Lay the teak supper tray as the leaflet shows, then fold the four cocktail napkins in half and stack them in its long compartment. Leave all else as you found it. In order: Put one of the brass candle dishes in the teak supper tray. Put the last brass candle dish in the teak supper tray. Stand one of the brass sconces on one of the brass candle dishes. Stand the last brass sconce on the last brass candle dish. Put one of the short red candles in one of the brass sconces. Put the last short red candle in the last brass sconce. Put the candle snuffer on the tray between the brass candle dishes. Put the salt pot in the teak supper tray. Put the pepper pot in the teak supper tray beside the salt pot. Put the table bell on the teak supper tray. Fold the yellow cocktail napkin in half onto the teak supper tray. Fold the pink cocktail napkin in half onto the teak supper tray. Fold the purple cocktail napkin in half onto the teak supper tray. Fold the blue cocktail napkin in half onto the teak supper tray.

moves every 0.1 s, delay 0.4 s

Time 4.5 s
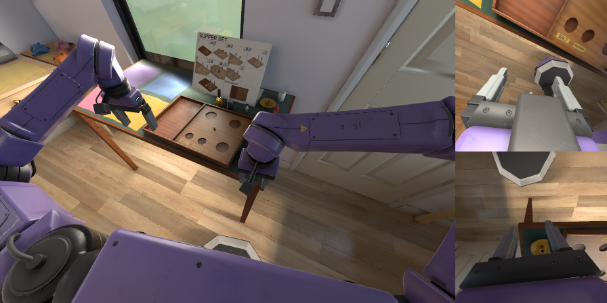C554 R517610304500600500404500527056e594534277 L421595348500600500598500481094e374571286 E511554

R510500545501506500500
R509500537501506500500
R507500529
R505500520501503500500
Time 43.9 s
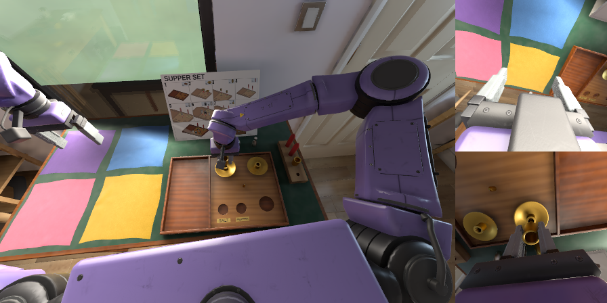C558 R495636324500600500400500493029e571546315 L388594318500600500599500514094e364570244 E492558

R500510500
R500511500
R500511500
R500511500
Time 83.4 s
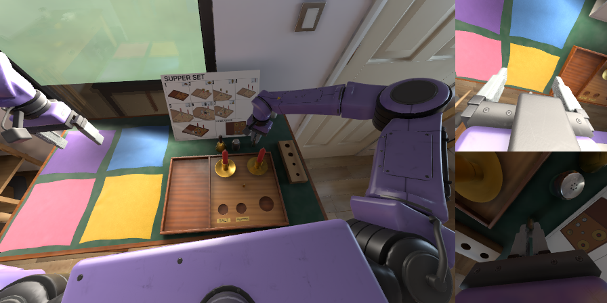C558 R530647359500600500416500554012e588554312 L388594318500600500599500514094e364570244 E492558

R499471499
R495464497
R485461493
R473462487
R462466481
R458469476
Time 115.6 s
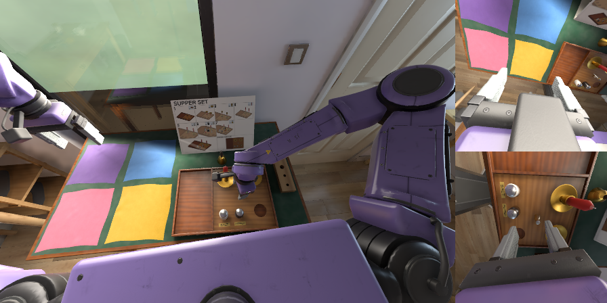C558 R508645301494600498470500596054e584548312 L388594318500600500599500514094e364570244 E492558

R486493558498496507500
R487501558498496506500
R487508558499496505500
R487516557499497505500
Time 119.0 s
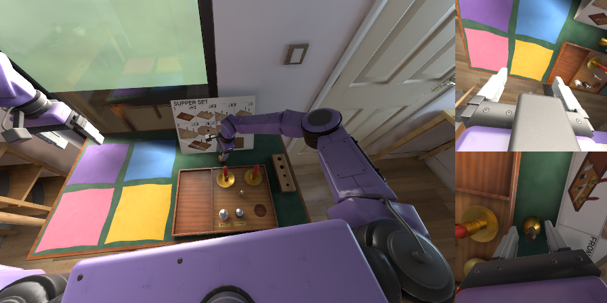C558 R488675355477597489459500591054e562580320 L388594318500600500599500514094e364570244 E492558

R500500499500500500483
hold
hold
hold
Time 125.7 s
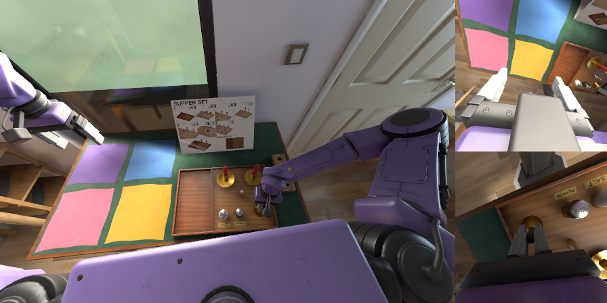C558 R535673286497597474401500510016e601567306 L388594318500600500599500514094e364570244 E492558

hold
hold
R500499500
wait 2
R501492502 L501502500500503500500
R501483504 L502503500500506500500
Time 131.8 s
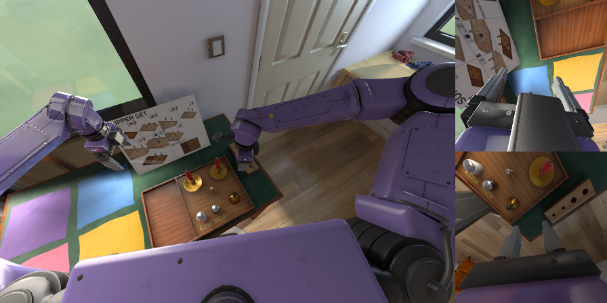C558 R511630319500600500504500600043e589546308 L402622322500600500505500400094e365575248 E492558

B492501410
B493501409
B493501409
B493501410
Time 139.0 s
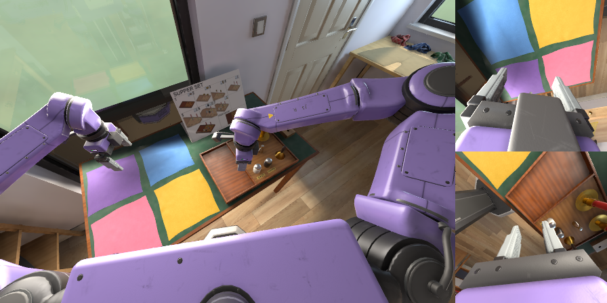C558 R510630320500600500503500600043e588546309 L402621322500600500505500400094e365575247 E492558

R500512500e500512500 L500512500e500512500
R500522500e500522500 L500522500e500521500
R500531500e500529501 L500530501e500528500
R500535500e499532501 L500534501e500531500
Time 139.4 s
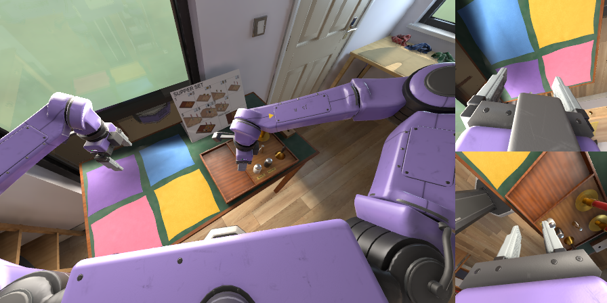C558 R510630320500600500503500600043e588546309 L402622322500600500505500400094e365575247 E492558

R500535500e499532501 L500534500e500532500
R500532500e500531500 L500532499e500531500
R500525500e501529498 L500526499e500530500
R500516500 Le500521500
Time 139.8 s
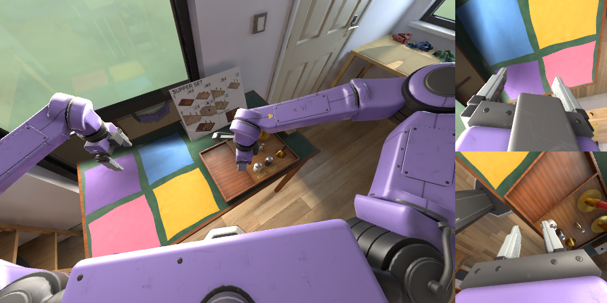C558 R510631320500600500503500600043e588546309 L401622322500600500505500400094e365575247 E492558

L500508500
hold
hold
hold
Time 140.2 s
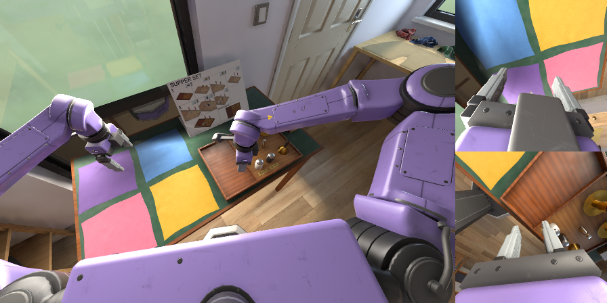C558 R510631320500600500503500600043e588546309 L402623322500600500505500400094e365575247 E492558

E506500
E527500
E553500
E571500
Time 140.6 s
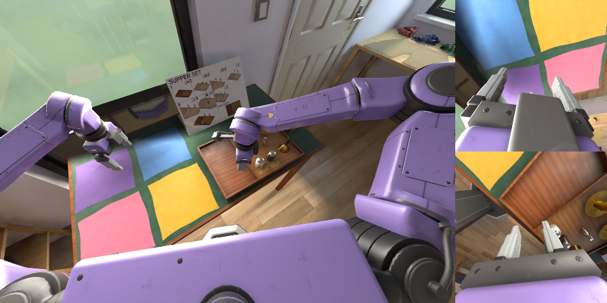C558 R510630320500600500503500600043e588545309 L401621322500600500505500400094e365575247 E492558

E566500
hold
hold
hold
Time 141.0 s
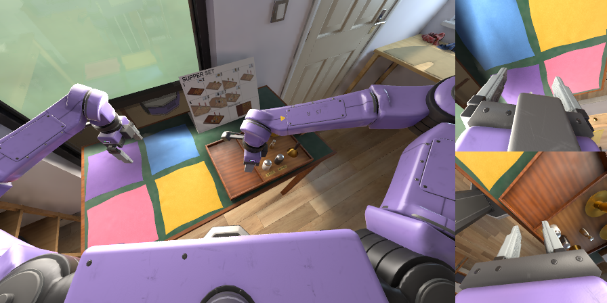C558 R520630317500600500515500599043e596545297 L412621333500600500493500400094e367575263 E499558

hold
hold
hold
hold
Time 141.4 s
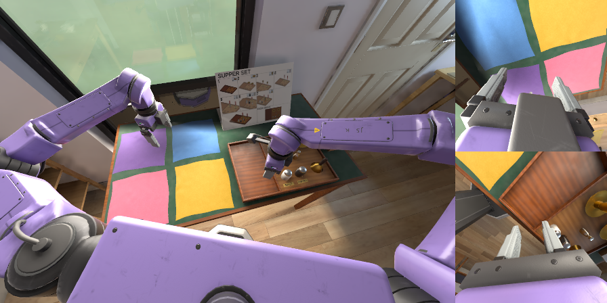C558 R535630312500600500533500594043e606545278 L432621347500600500475500403094e375575287 E510558

R495502498500503500503 L503502499500503500460
R488504496500506500500 L506505497500506500460
R480506493500509500500 L510509496500510500468
R474508491500512500500 L513512495500513500500
R468510489500515500500 L516515494500516500500
R463512487500517500500 L519517492500519500500
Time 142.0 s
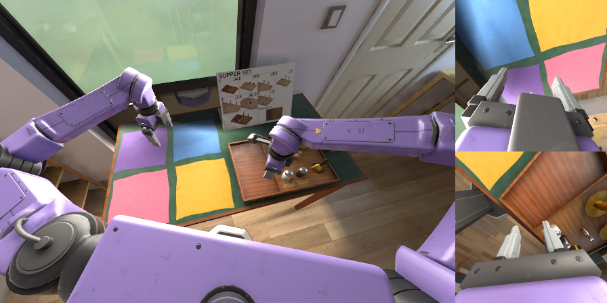C558 R536630311500600500534500594046e606545277 L433621347500600500474500403080e375575287 E510558

R459512486500519500500 L520518492500521500500
R457513485500520501500 L521518491500522500500
R455513485500520501500 L521519492500522500500
R456514485500521501500 L521519491500522499500
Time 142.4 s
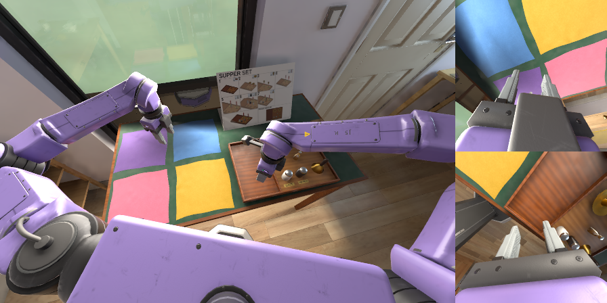C558 R529632309501600500544500590046e602546282 L436625346500600500463500407048e376575288 E510558

R456514485500521501500 L521519492500522499500
R456514485501521500500 L521519491500521499500
R455513485501521500500 L522519491500521500500
R455513485500520500500 L522519491501521500500
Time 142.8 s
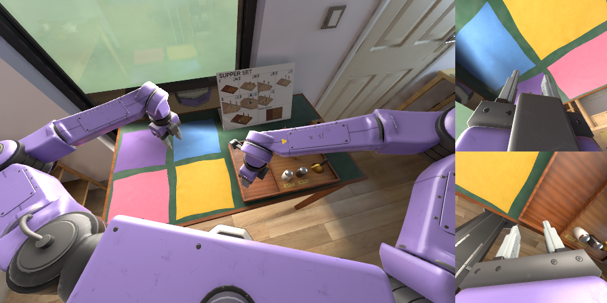C558 R516636305501600500562500579046e592549290 L443630343499600500443499418048e377577291 E510558

R456513485500520501500 L522520491500522500500
R456514485500520501500 L521519491500522500500e510510510
R456514485501521501500 L521519491500522500500e509511509
R456514485501521501500 L521519492500522499500
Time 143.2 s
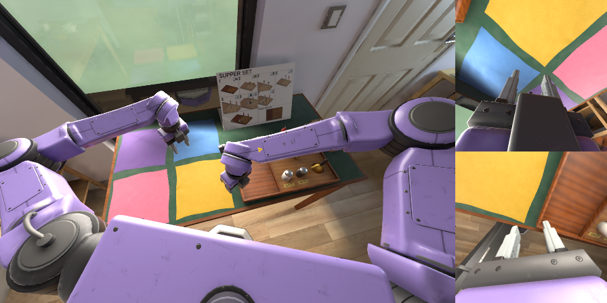C558 R502641300501600500578500563046e579553296 L449636341500600500426500433048e380579294 E510558

R456516485500521501500 L521521491500522499500
R458520486500519501500 L521524492500521499500
R467530488500515500500 L518532493500518500500
R477538492500511500500 L514541495500513500500
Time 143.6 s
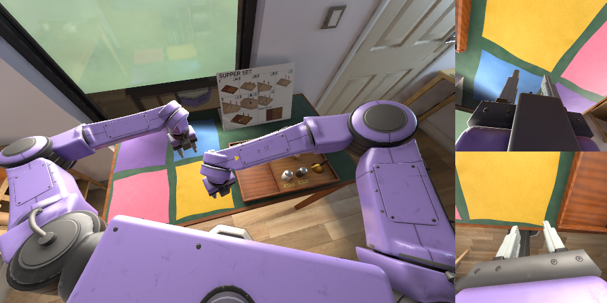C558 R489645296501600500589500545046e566558300 L456642338499600500412499452048e383581297 E510558

R488542496 L508545497501508500500
R495540498 L504544498
R498533499 L502536499
R500526499 L500528499
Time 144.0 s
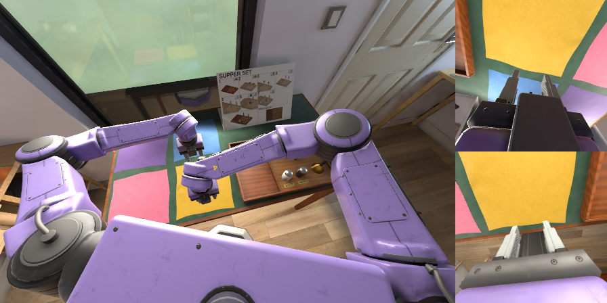C558 R476651292500600500597500525046e554565301 L462650336500600499404500473048e387585300 E510558

R500517500 L500518499
hold
hold
hold
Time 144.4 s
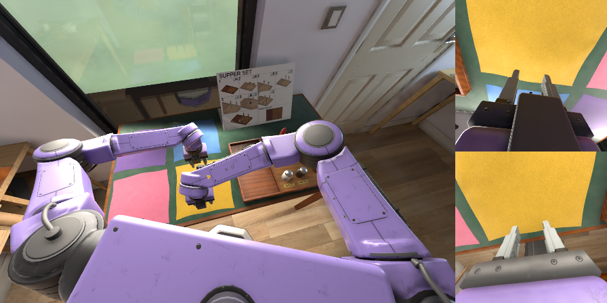C558 R473663291501600499598500520046e548573301 L464663335500600500402500480048e389590301 E510558

L500500500
hold
R500500500 L500500500
R500503500 L500503500
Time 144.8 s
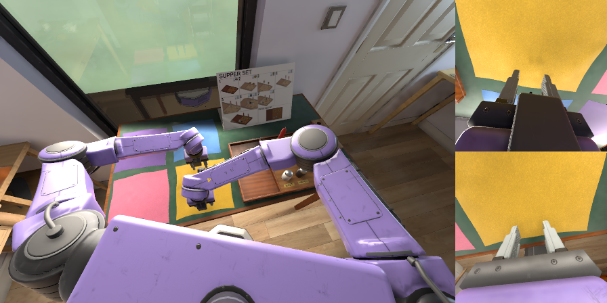C558 R473667291500600500598500520046e548576301 L464667335500600500402500480048e390591301 E510558

R500507500 L500507500
R500511500 L500511500
R500512500 L500512500
R500512500 L500512500
R500511499 L500511500
R500508499 L500508500
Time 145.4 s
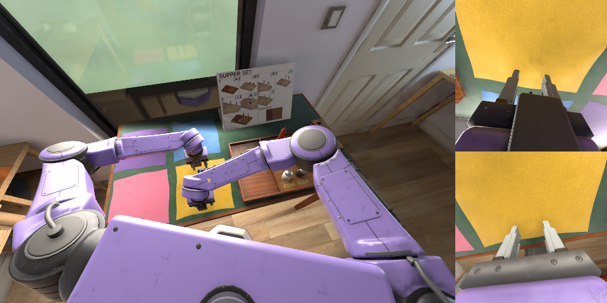C558 R473669291500600500598500520046e547576301 L464669335500600500402500480048e390592301 E510558

hold
hold
R500503500500500500500
hold
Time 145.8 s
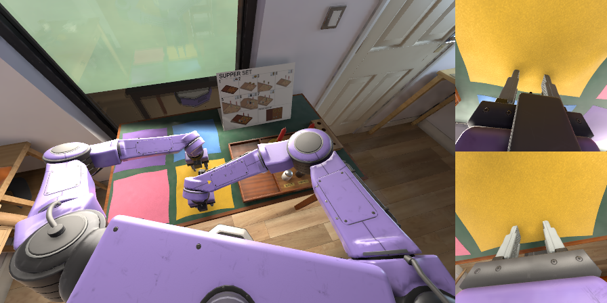C558 R473672291500600500598500520046e547578300 L464672335500600500402500480048e390593301 E510558

hold
R500502500500500500497 L500502500499500500497
hold
R500502500500500500497 L500502500499500500497
L500502500500500500500
R500502500500500500497 L500502500500500500497
hold
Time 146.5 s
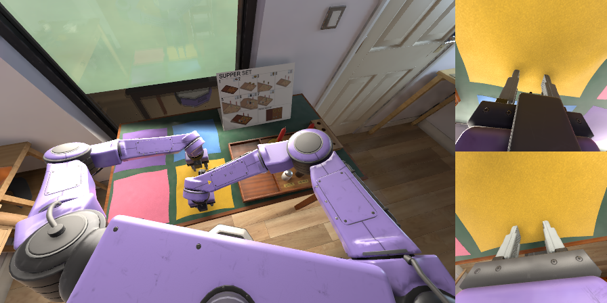C558 R473672291500600500598500520044e547579301 L464672335500600500402500480046e391593302 E510558

R500502500500500500497 L500502500500500500497
hold
R500502500500500500497 L500502500500500500497
hold
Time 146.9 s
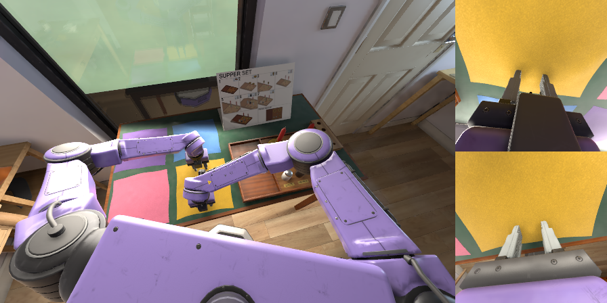C558 R473672291500600500598500520040e547579301 L464672335500600500402500480041e391593302 E510558

R500502500500500500497 L499502500500500500497
hold
R501502500500500500497 L500502500500500500497
hold
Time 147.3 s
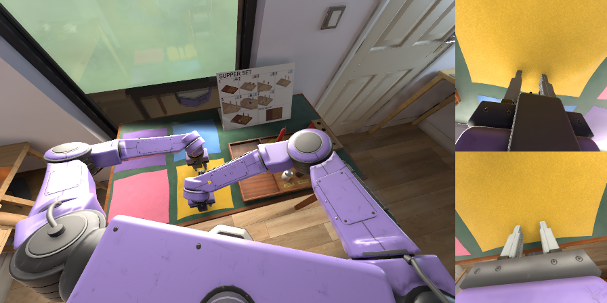C558 R473672291500600500598500520035e547579301 L464672335500600500402500480037e391593302 E510558

R500502500500500500497 L500502500499500500497
hold
R500502500500500500497 L500502500500500500497
L500502500500500500500
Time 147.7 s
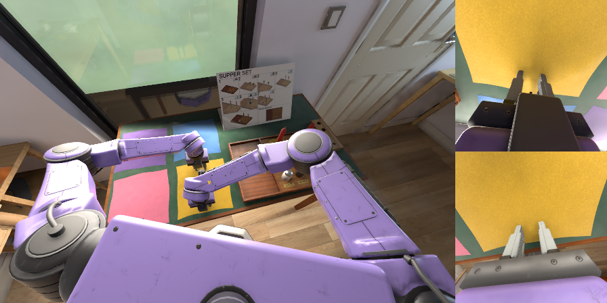C558 R473672291500600500598500520031e547579301 L464672335500600500402500480032e391593302 E510558

R500502500500500500497 L499502499500500500497
hold
R500502500500500500497 L500502500500500500497
hold
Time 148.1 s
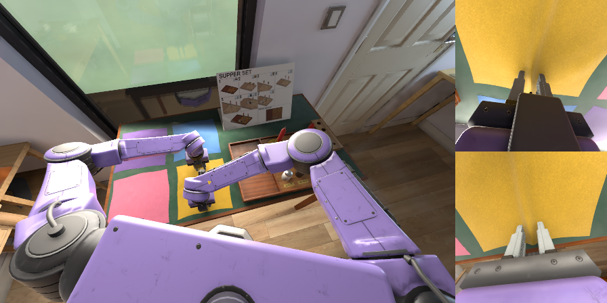C558 R473672291500600500598500520026e547579301 L464672335500600500402500480027e391593302 E510558

R500502500500500500494 L500502500500500500494
hold
R500502500500500500494 L500502500500500500494
hold
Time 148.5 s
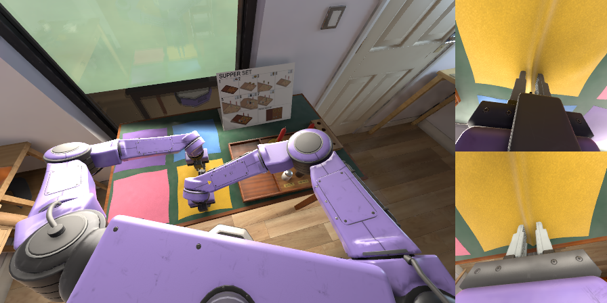C558 R473672291500600500598500520022e547579301 L464672335500600500402500480023e391593302 E510558

R500502500500500500496 L499502500500500500496
hold
R500502500500500500497 L499502500499500500497
hold
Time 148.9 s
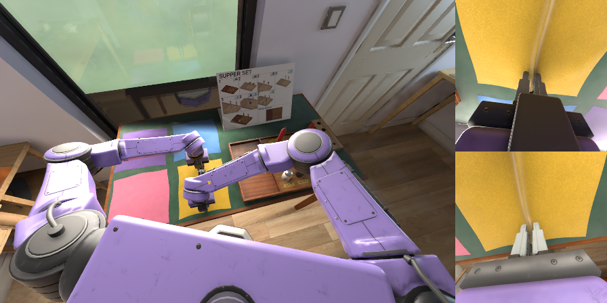C558 R473672291500600500598500520011e547579301 L464672335500600500402500480012e391593302 E510558

hold
hold
R501498500 L500498500500500500497
R501494500 L500494500e498501498
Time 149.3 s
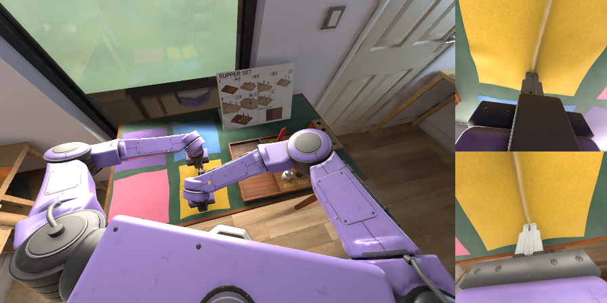C558 R473672291500600500598500520002e547579301 L464672335500600500402500480002e391593302 E510558

R501488500 L500488500
R500483500 L500483500500500500504
R500478500 L500479499
R500476500 L500476499
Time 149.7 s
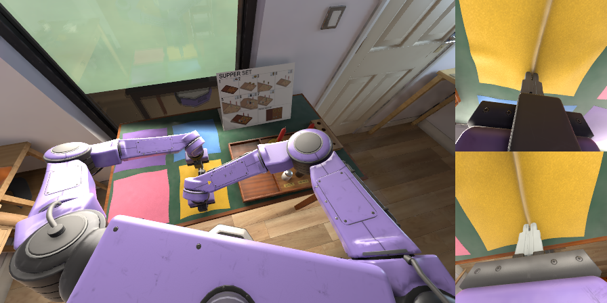C558 R473672291500600500598500520002e547579301 L464672335500600500402500480002e391593302 E510558

R500474500 L500473500
R500474500 L500473500
R500473500 L500472500
R500472500 L500473500
